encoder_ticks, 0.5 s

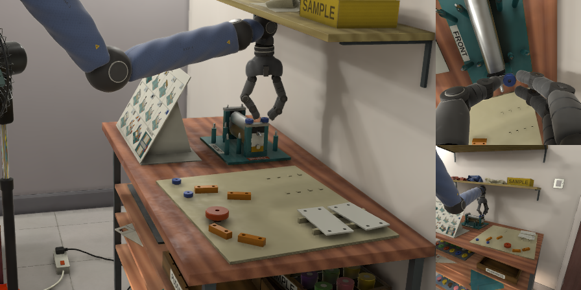R joints 31 15 17 69 7 -101 26, 865 -606 910, 3 -4 -100, 57 -82 5, 25, tips 0 -24 177, 15 22 178, -15 23 178. Torso joints 931. Base. Camera -1007 -1558 1464, 82 49 -30, 52 -85 4
2406,2218,2241,2837,2132,898,2346,25,0,-24,177,15,22,178,-15,23,178,931,0,0,2048

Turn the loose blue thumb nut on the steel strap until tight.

2423,2191,2369,2829,1801,896,1877,24,0,-24,177,15,23,178,-15,23,178,931,0,0,2048
